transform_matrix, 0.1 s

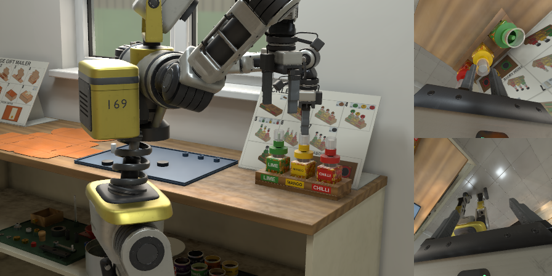R 279 -197 1180, 0 0 -100, 0 -100 0, 110. L 546 132 1032, 0 0 -100, 47 88 0, 30. Base. Camera -405 -1454 1427, 37 90 -23, 93 -37 1
right matrix: 1.000 -0.002 0.001 0.279 -0.002 -1.000 0.002 -0.197 0.001 -0.002 -1.000 1.180; gripper: 0.110
left matrix: -0.883 0.470 0.003 0.546 0.470 0.883 0.001 0.132 -0.002 0.003 -1.000 1.032; gripper: 0.030
base: 0.000 0.000 0.000

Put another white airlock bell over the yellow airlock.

left matrix: -0.883 0.470 0.003 0.546 0.470 0.883 0.001 0.132 -0.002 0.002 -1.000 1.032
